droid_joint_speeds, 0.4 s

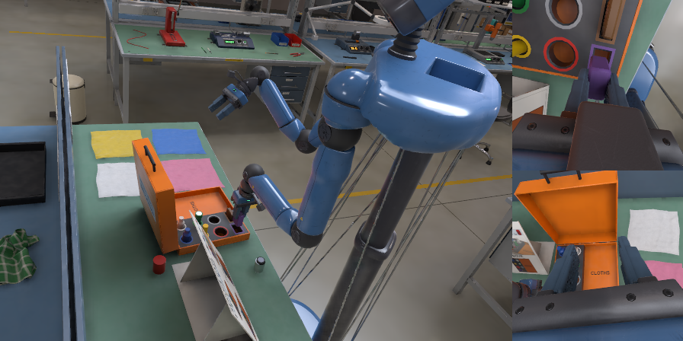R joints -3 26 107 44 -98 139, 609 -36 1251, 35 71 -62, 90 -44 1, 53. L joints -28 -8 105 0 -89 -4, 380 57 923, 12 -7 -99, -52 -85 -1, 25. Torso joints 843. Base. Camera -118 1185 1978, 32 -76 -56, -85 -49 18

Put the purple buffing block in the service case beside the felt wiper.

[0.00, 0.00, 0.00, 0.00, 0.00, 0.00, 0.43, -0.03, 0.03, -0.17, 0.01, 0.11, -0.02, 0.79, 0.000, 0.000, 0.000, 0.000]
